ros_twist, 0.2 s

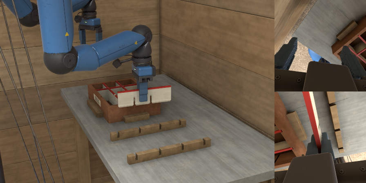R 387 -266 121, 0 -1 -100, -58 -81 1, 10. L 604 199 216, 0 0 -100, 0 -100 0, 94. Base. Camera -614 -1040 601, 74 59 -34, 62 -79 -2

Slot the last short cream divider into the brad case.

right_twist: {linear: {x: 0.109, y: 0.202, z: -0.008}, angular: {x: -0.02, y: 0.02, z: 0.12}}
right_gripper: {position: 0.000}
left_twist: {linear: {x: 0.000, y: 0.000, z: 0.000}, angular: {x: 0.00, y: 0.00, z: 0.00}}
left_gripper: {position: 0.094}
cmd_vel: {linear: {x: 0.000, y: 0.000}, angular: {z: 0.00}}
